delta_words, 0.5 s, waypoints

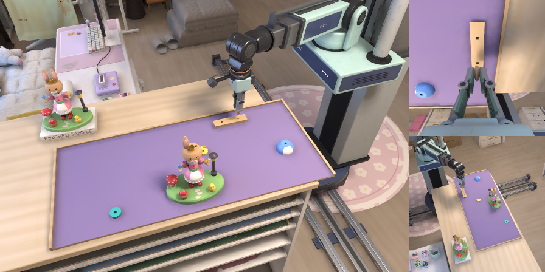R 88 748 880, 0 100 0, -29 0 96, 11. Base. Camera 1669, -3 71 70, 100 4 0

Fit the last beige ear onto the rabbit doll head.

R left 54 up 118 near 107 cw 1 close 11
